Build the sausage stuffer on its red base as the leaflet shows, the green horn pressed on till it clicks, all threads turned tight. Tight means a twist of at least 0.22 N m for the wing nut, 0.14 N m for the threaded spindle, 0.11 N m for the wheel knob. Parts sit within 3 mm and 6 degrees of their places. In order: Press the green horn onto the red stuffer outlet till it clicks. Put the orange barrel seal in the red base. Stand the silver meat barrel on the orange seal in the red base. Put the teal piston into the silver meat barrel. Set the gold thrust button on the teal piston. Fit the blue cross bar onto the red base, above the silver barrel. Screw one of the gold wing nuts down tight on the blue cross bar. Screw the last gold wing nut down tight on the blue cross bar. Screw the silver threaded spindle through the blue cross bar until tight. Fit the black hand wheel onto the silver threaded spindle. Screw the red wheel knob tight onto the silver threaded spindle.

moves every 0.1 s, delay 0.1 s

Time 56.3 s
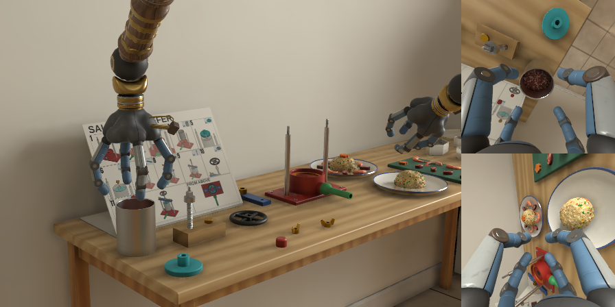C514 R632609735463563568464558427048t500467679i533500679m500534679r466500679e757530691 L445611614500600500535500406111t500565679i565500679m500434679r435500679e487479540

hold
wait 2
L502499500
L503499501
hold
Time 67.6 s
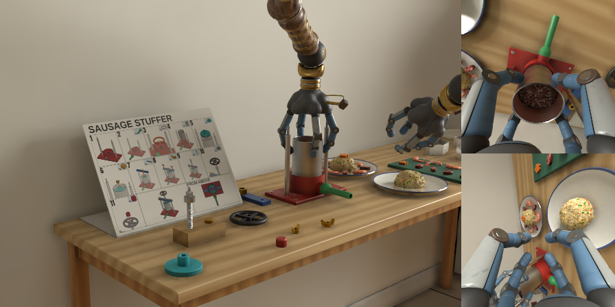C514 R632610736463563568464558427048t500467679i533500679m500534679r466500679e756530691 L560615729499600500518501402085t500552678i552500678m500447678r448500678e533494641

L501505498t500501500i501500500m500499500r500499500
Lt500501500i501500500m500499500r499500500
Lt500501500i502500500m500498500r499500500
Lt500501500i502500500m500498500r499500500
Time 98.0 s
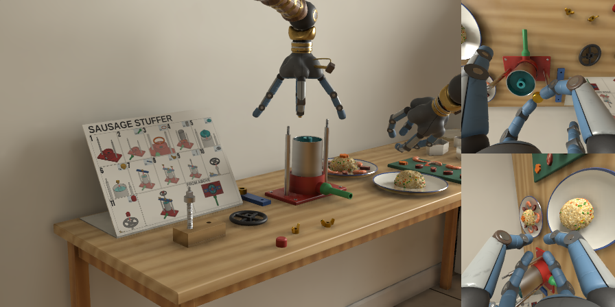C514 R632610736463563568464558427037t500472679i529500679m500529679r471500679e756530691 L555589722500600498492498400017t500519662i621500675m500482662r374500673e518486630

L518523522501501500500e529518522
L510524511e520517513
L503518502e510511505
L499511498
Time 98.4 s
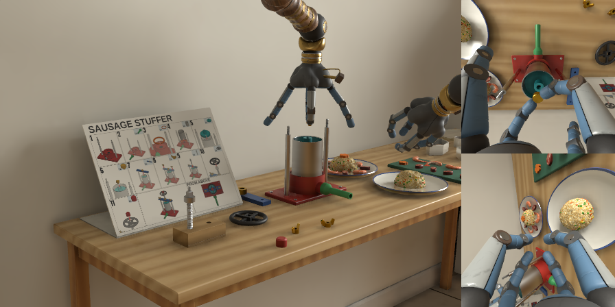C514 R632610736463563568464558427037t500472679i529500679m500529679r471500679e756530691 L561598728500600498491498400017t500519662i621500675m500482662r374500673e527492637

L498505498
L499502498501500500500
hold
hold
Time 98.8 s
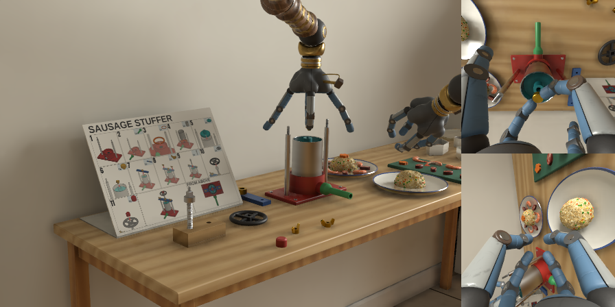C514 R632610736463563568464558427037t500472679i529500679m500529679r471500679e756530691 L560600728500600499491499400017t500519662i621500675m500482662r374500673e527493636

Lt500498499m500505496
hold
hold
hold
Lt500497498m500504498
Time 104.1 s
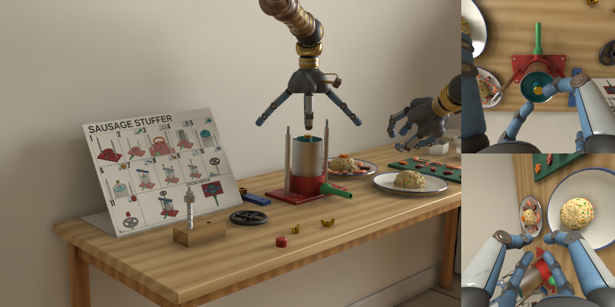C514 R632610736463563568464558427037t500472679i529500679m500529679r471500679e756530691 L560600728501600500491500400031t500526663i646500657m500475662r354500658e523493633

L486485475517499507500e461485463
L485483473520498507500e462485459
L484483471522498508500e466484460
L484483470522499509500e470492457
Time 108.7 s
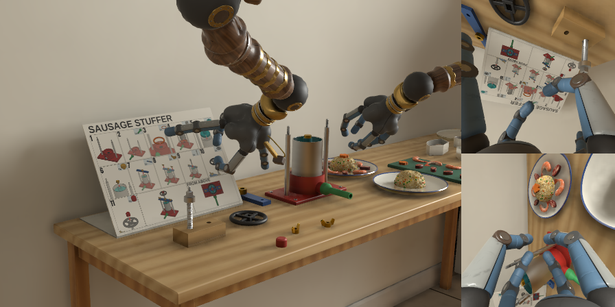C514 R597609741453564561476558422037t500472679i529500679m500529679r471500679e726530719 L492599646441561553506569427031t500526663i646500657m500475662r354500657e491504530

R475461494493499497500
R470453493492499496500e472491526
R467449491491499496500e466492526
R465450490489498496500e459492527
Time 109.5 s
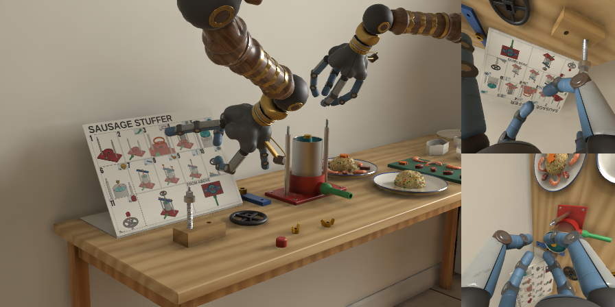C514 R567574733461585535487532406037t500472679i529500679m500529679r471500679e690522741 L492599646441561553506568427031t500526663i646500657m500475662r354500657e491504530

R446506487480496492500
R450522487482497493500
R457535489486498496500
R463544491490499498500
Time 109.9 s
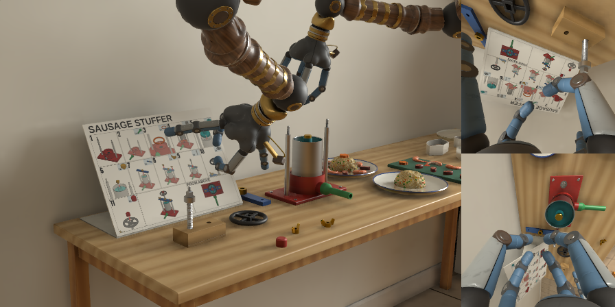C514 R544580727471596506494504400037t500472679i529500679m500529679r471500679e664523743 L491600647441561553506568427031t500526663i646500657m500475662r354500657e491504530

R468549492493499498500
R471552493494499499500
R472553494495500499500
R473553494496500499500
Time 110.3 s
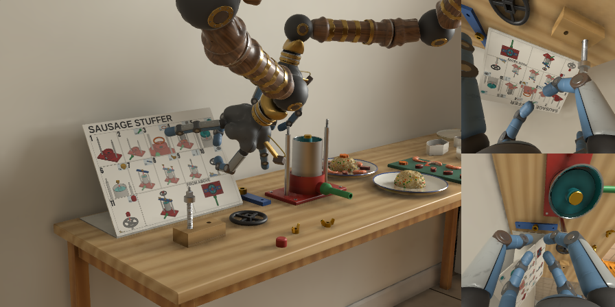C514 R529601723475597493496492400037t500472679i529500679m500529679r471500679e649529736 L492599646441561553506568427031t500526663i646500657m500475662r354500657e491504530

R472553494496500499500
R473552495496500499500e460507479
R477546495496500500500e463504480
R482538497498500500500
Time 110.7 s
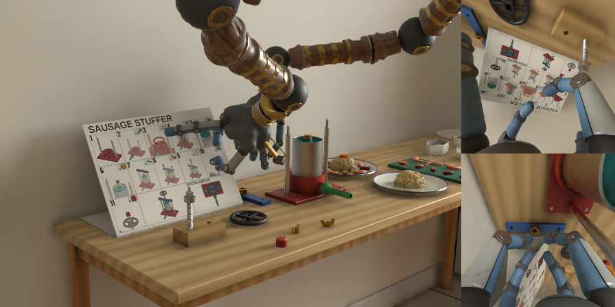C514 R516623720478596485496484401037t500472679i529500679m500529679r471500679e632532727 L491599646441561553506568427031t500526663i646500657m500475662r354500657e491504530

R489527498499500500500
R495516500
R499508502
R500504501500500501500
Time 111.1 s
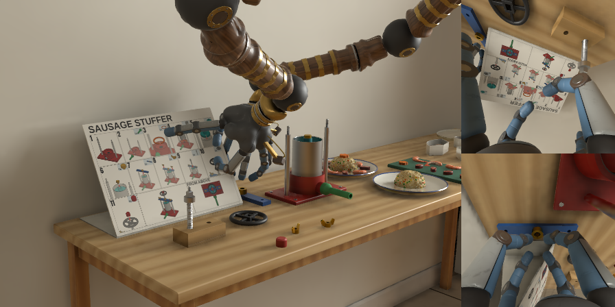C514 R510634719479596482496481402037t500472679i529500679m500529679r471500679e625533722 L491599646441561553506569427031t500526663i646500657m500475662r354500657e491504530

hold
R501501501
R501500501
hold
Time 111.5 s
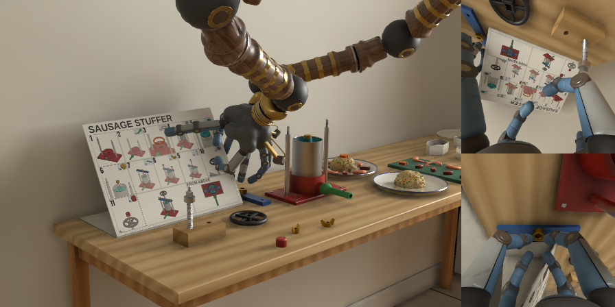C514 R510635719479596482496481402037t500472679i529500679m500529679r471500679e624534722 L492599646441561553506569427031t500526663i646500657m500475662r354500657e491504530

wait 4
R501499500
hold
hold
hold
R503510501
R503520501500500499500
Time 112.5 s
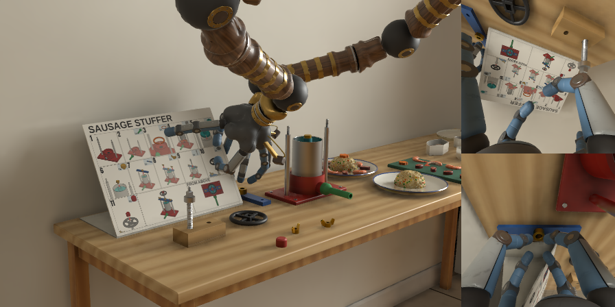C514 R510635719478596482497481402037t500472679i529500679m500529679r471500679e624534721 L491599646441561553506569427031t500526663i646500657m500475662r354500657e491504530

R503521500
R502514500
R502508500
R502506499t500498500
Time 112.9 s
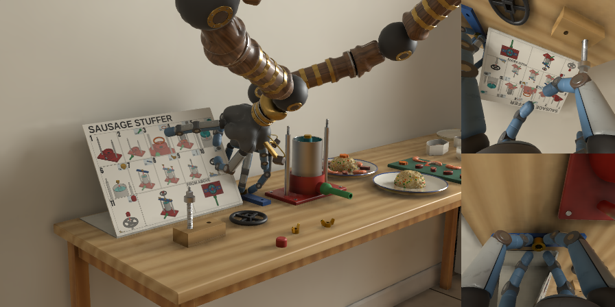C514 R510642720480596482496481402036t500473678i528501678m500529679r471500679e621535718 L491599646441561553506569427031t500526663i646500657m500475662r354500657e491504530

hold
Rt500496501i502498501
R500505498t500496502i503497502
hold
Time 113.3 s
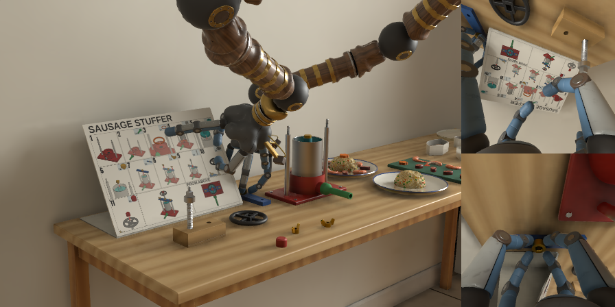C514 R511643720480596483496481402035t500474677i527502677m500529679r471500679e621535718 L492599646441561553506569427031t500526663i646500657m500475662r354500657e491504530

Rt500495503i504497503
Ri504496503
Rt500498502i501497502m500497500r503500500
Rt500502502i498498502m500494500r505500500
R500505497499499502500t500503501i497498501
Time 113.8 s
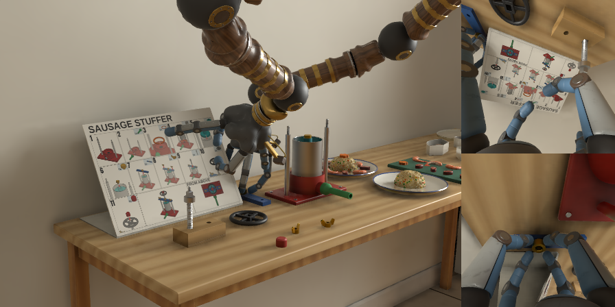C514 R511643720480597483496482402032t500475678i526501678m500526679r473500679e620535718 L492599646441561553506569427031t500526663i646500657m500475662r354500657e491504530

Rt500503501i497499501m500494500r505500500
Rt500504501i496499501m500499499r505500500
Rt500504501r505500500
Rt500505500i502499500r501500499
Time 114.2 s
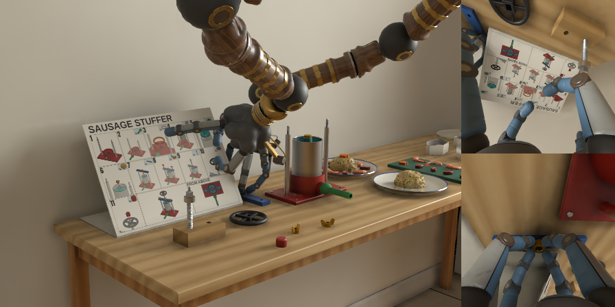C514 R510643720479596483497482402028t500479679i522501679m499527680r477500680e621535718 L492599646441561553506569427031t500526663i646500657m500475662r354500657e491504530

Rt500506500
Rt500505500
Rt500505500
Rt500504497i492500497m501486494r510500496
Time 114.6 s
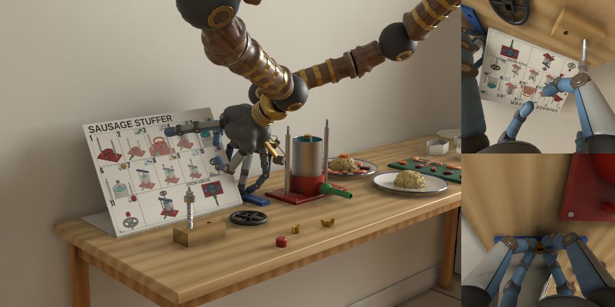C514 R510643720479596483497482402025t500485679i524500678m499530681r477500679e621536718 L492599646441561553506569427031t500526663i646500657m500475662r354500657e491504530

Rt500514490i476500487m501469483r525500486
Rt500523483i464500476m501456471r537500475
Rt500525482i465501475m500454468r538502472
hold
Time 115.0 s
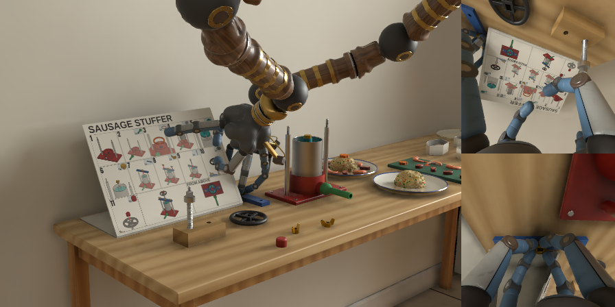C514 R510643719478596482497481402021t500486677i519498676m499527679r483497676e621536718 L491599646441561553506569427031t500526663i646500657m500475662r354500657e491504530

Rm501457470r532506477
Ri466502475m502461474r535503475
hold
hold
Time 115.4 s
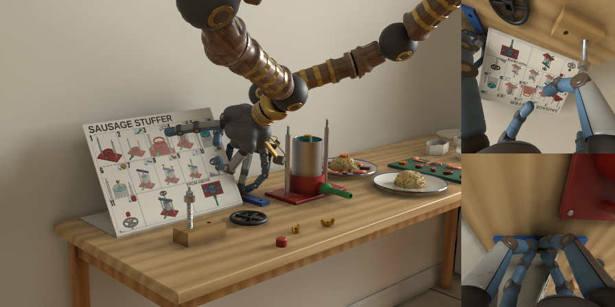C514 R510643719478596481497480402017t500487677i518498676m498523677r483497676e621536718 L492599646441561553506569427031t500526663i646500657m500475662r354500657e491504530

R502502497t500521485i469502478m502464476r531503477
R501500495t500508493i483502489m502478488r517503489
R501500495t500493500i501502500m502496498r498503499
R502500497t500488503i507502503m502503501r491503503
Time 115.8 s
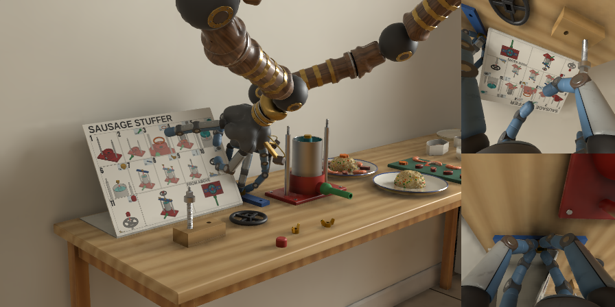C514 R510642718479596481497480402018t500485676i519498676m498523678r483497676e621536718 L491599646441561553506569427031t500526663i646500657m500475662r354500657e491504530

R505500501502500498500t500487503i508502503m503504501r490503503
R507500504504500496500t500491503i507503503m503505502r489503504
R509501506506500494500t500497501i503501501r496501502
R510503507508500492500t500501500m505502501r499500500
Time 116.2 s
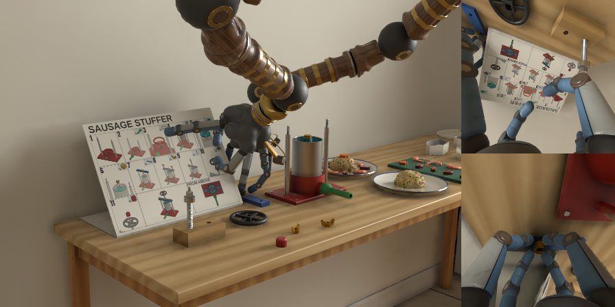C514 R512642720483598486496485401036t500473679i527500679m495528679r473501679e620534719 L491599646441561553506569427031t500526663i646500657m500475662r354500657e491504529

R510505507509500490500i499500500m507500501r502499500
R511506507509500490500m507498501
R510507507508500491500m508496501
R508509507507500493500m509496501
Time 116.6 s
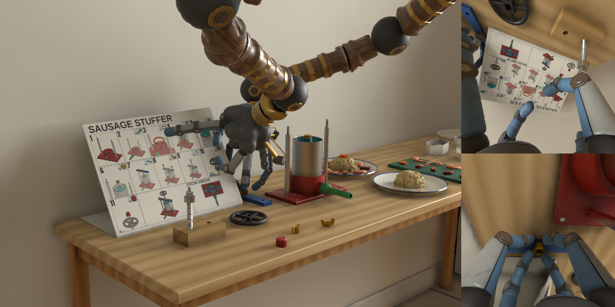C514 R514641722495600495495495400034t500474679i526500679m493528678r474500679e614531718 L492599646441561553506569428031t500526663i646500657m500475662r354500657e491504530

R507509504m510497501e487496494
Rm511498501r500501499
R506510504503500498500m511498502
Rm512499502
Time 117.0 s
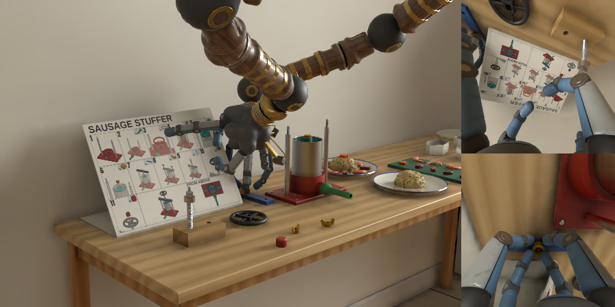C514 R515641722497600497495497400032t500474679i526500679m495525677r474500679e612529717 L492599646441561553506569427031t500526663i646500657m500475662r354500657e491504530

Rm513499503
Rm513502503
hold
Rm507508505
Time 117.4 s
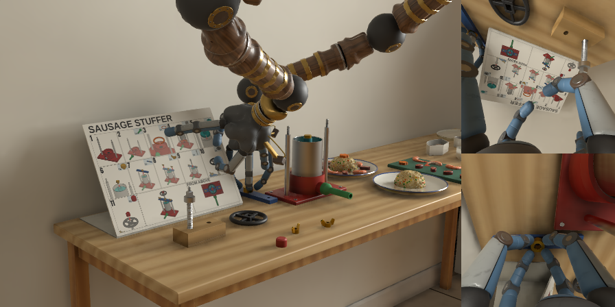C514 R516644724499600499495499400029t500475679i525501679m508523679r474500678e612530717 L492600647441561553506569427031t500526663i646500657m500475662r354500657e491504530

R501499499t500496500i504499500m497507501r497500500
R500494497m496508501
R497489495m494509501
R497489498m494503499
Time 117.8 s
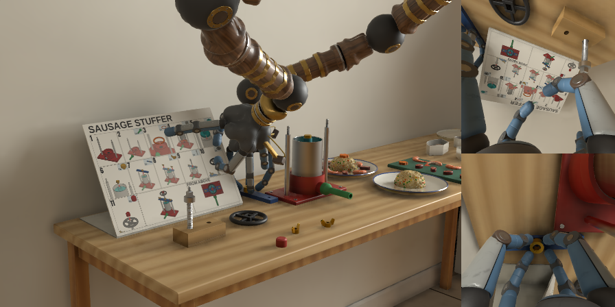C514 R515641723499600500495500400039t500471679i528500679m505530680r472500678e612529717 L491599646441561553506569427031t500526663i646500657m500475662r354500657e491504530

R499493500500499500500m495499499
R500496501500498500500
R500496501
hold
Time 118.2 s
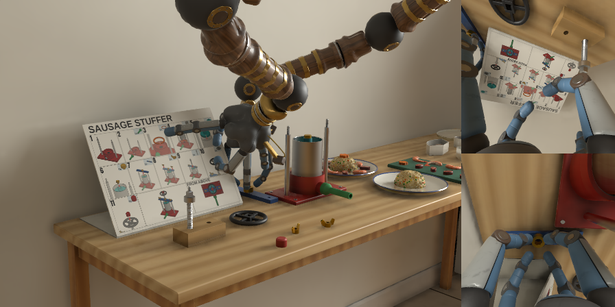C514 R514639723499600500497500400039t500471679i529500679m500529679r471500678e611528718 L491599646441561553506569427031t500526663i646500657m500475662r354500657e491504530

hold
hold
R505504502500499500500
R508508504500498499500
R506509503
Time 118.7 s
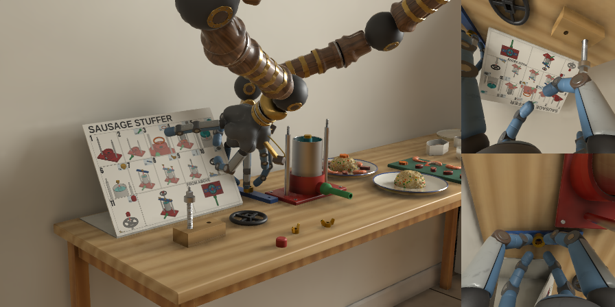C514 R515641723500600500498500400039t500471679i529500679m500529679r471500678e611529717 L491599646441561553506569427031t500526663i646500657m500475662r354500657e491504530

R503507501
R501504500
R501502500
hold
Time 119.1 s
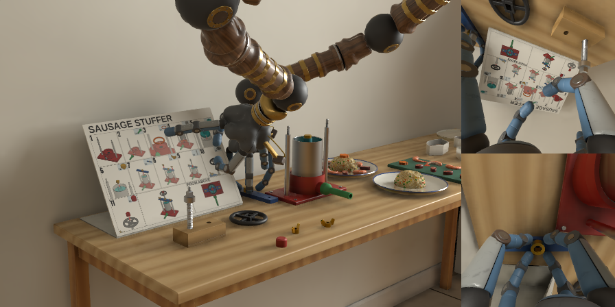C514 R515644724500600500498500400039t500471679i529500679m500529679r471500678e610529716 L491599646441561553506569427031t500526663i646500657m500475662r354500657e491504530

hold
Rt500504500i495500500m500496500r504500500
hold
Rt500504500m500495500
Rt500499500i495500500m500495500r504500500
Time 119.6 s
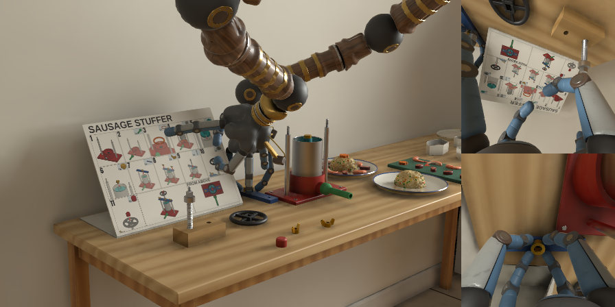C514 R516644724500600500498500400033t500473679i525500679m500526679r474500679e611529716 L492599646441561553506569427031t500526663i646500657m500475662r354500657e491504530

Ri495500500m500495500r504500500
Rm500501500r504500500
Rt500502499i499501499m500499499r501500499
Rt500512494i484501491m500484491r516500491
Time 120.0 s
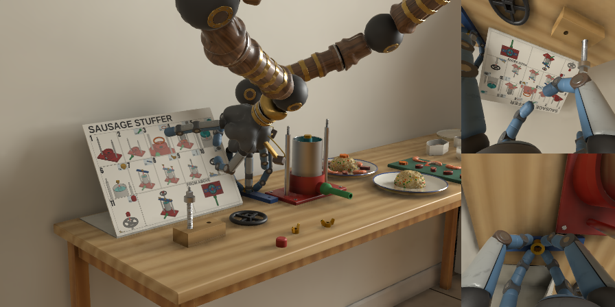C514 R515643724500600500498500400032t500472679i522499679m500524679r476500679e610529716 L491599646441561553506569427031t500526663i646500657m500475662r354500657e491504530

Rt500523488i469501480m500469481r530500481
Rt500527484i461500471m500461472r539500472
Rt500524485
Ri462501472
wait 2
R502497500 L501497500
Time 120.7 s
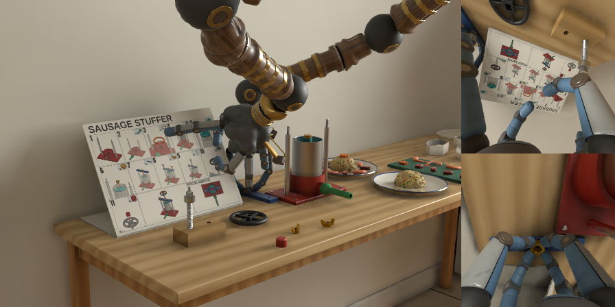C514 R515644724500600500498500400022t500478676i520499677m500520677r478500677e611530716 L491599646441561553506569427031t500526663i646500657m500475662r354500657e491504530

R502491500e496491498 L501492500e499493502
R501484500e495483497 L502486500e500486503
R501477500e495478497 L502479500e500480502
R502473499e498477499 L502474500e499477501
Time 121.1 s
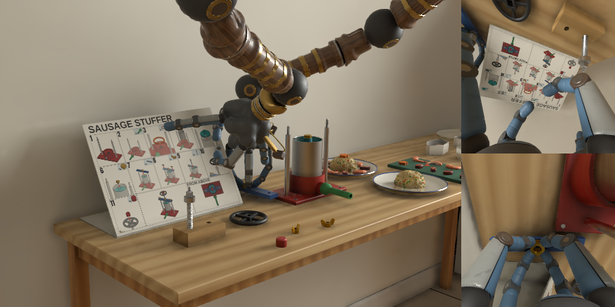C514 R515638724500600500498500400022t500478676i520499678m500520677r478499677e611524716 L491594646441561553506569427031t500526663i646500657m500475662r354500657e491498529

R502471500e498477501 L502473500e498476501
R502475501e497479499 L501477500e499479502
R501480500e495480496 L501481500e500481502
R501481499e495480495 L501481500e500481502
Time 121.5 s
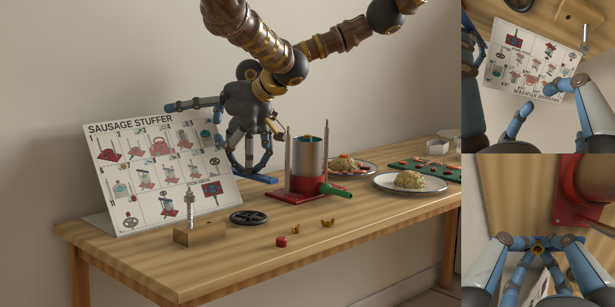C514 R516628724500600500498500400022t500478676i520499678m500520677r478499677e611515717 L492583646441561553506569427031t500526663i646500657m500475662r354500657e491489529

R502478499e496479497 L501479500e500480502
R502477500e496478498 L501478500e499479502
R502478500e496479497 L502479500e499480503
R502479500e495480496 L502480500e500481503
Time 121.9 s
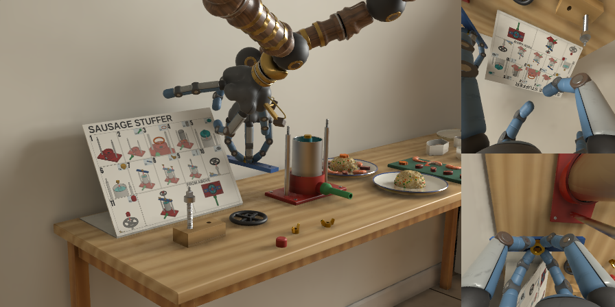C514 R515619724500600500498500400022t500478676i520499678m500520677r478499677e611506717 L491574646441561553506569427031t500526663i646500657m500475662r354500657e491480529

R502480500e495480496 L502481500e500481502
R501484500e493480494 L501485500e500483503
R501490499e493486493 L501491500e501489504
hold
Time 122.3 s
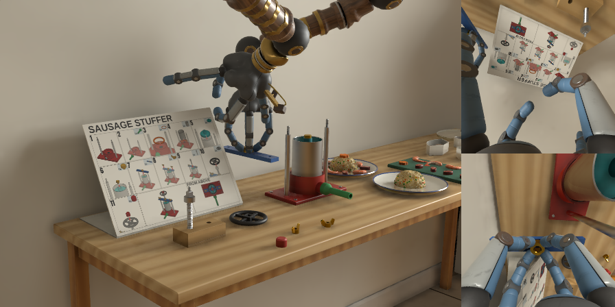C514 R515613724500600500498500400022t500478676i520499677m500520677r478499677e610498716 L491568646441561553506568427031t500526663i646500657m500475662r354500657e491473529

hold
Rr538502473
R502497501
hold
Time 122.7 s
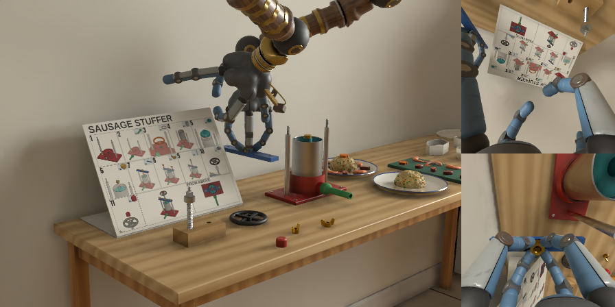C514 R515613724500600500498500400022t500478676i520499678m500520677r478500677e611498716 L491568646441561553506569427031t500526663i646500657m500475662r354500657e491473530

R505490500500503500500
R509477500500507500500
R513464502500512501500
R518453502500516500500
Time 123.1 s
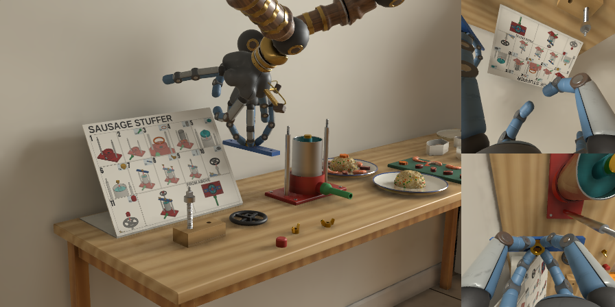C514 R518604724500600500488500401022t500478676i520499678m500520677r478500677e618498722 L491568646441561553506569427031t500526663i646500657m500475662r354500657e491473529

R521448502500520500500e525491524
R521450502499523500500e523491521
R522458502499526499500
R523467502499529499500
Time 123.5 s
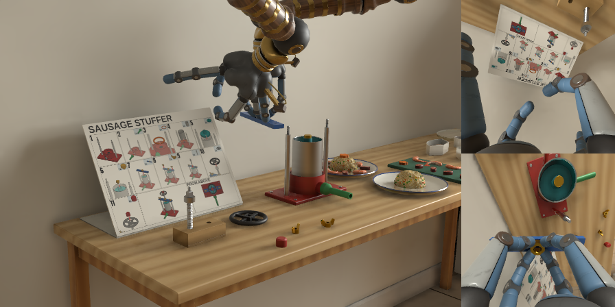C514 R527584725499600501455500411022t500478676i520499678m500520677r478500677e631496731 L492568646441561553506569427031t500526663i646500657m500475662r354500657e491473529

R522478502499530499500
R522488503499530499500
R522496502499530499500
R523500502500531500500e519515494
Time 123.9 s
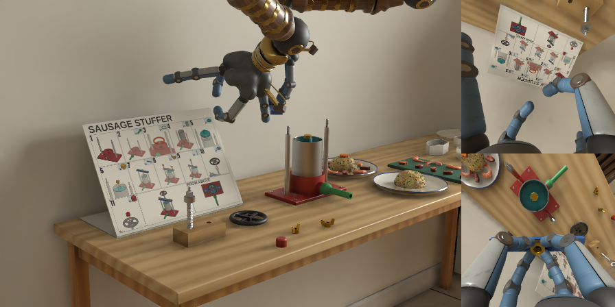C514 R536578726500600500420500440022t500478676i520499678m500520677r478500677e641501731 L491568646441561553506569427031t500526663i646500657m500475662r354500657e491473529

R527503502500531500500e522516493
R532505503500530500500
R534508504500528500500i462502472r538501473
R536510504499526499500
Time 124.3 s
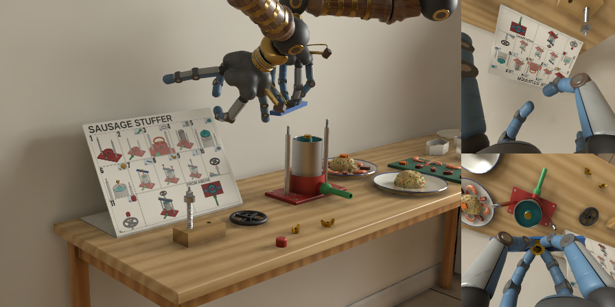C514 R549580728499600500402499482022t500478676i520499678m500520677r478500677e655510726 L491568646441561553506569427031t500526663i646500657m500475662r354500657e491473529

R531508503499521499500
R521505502500514499500
R511503501501508500500
R506501500500504500500
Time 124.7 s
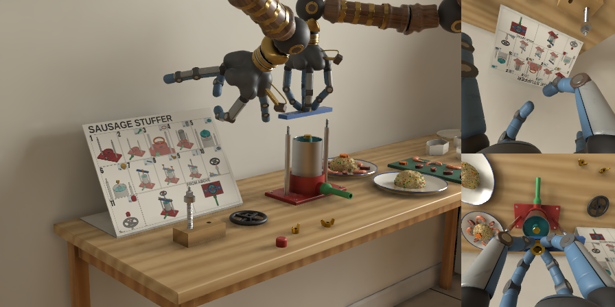C514 R558584728499600500400499506022t500478676i520500678m500520677r478500677e663517721 L492568646441561553506569427031t500526663i646500657m500475662r354500657e491473530

R504499500500502499500
R503499500
hold
hold
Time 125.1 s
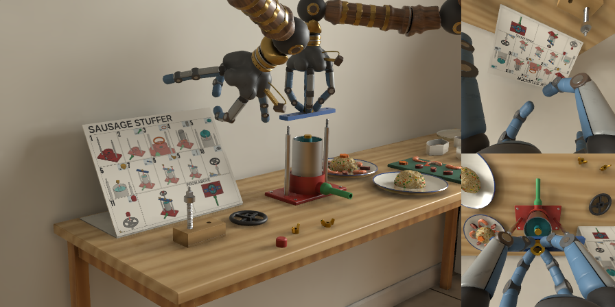C514 R559584729500600500400500508022t500478676i520500678m500520677r478500677e664517720 L491568646441561553506569427031t500526663i646500657m500475662r354500657e491473530

hold
R501503499
R502507499
R502506499e499500501
R501503499e499499502
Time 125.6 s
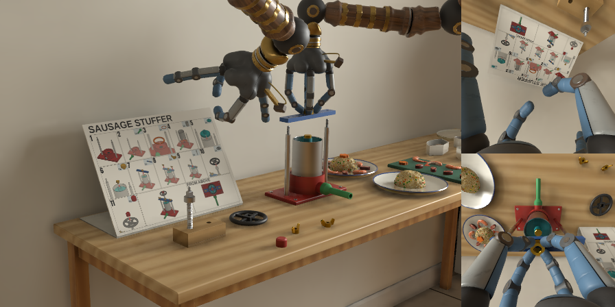C514 R560586729500600500400500507022t500478676i520500678m500520677r478500677e664518720 L491568646441561553506568427031t500526663i646500657m500475662r354500657e491473530

Re498499501
R501499499
hold
hold
hold
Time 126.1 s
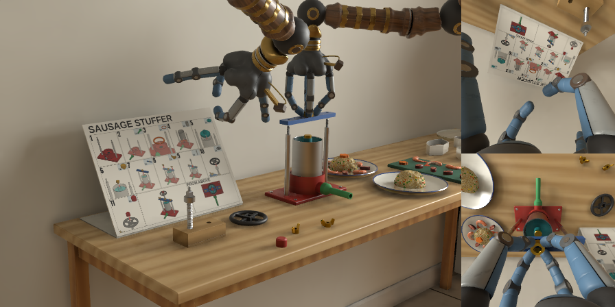C514 R559587728500600500400500507022t500478676i520500678m500520677r478500677e664518720 L491568646441561553506569427031t500526663i646500657m500475662r354500657e491473530

hold
R502502499500501501500
R502506498
R501509498
R501510500
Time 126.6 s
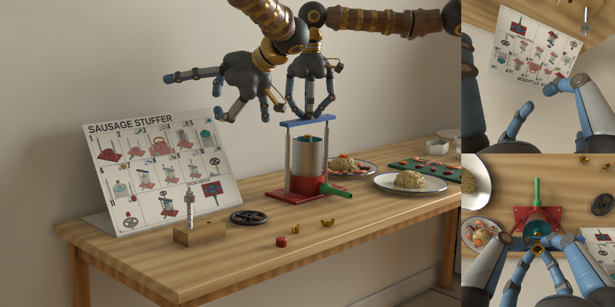C514 R559590728499600500400499508022t500478676i520500678m500520677r478500677e664519719 L491568646441561553506569427031t500526663i646500657m500475662r354500657e491473530

R501511500
R501511500
R501508500
R501504500
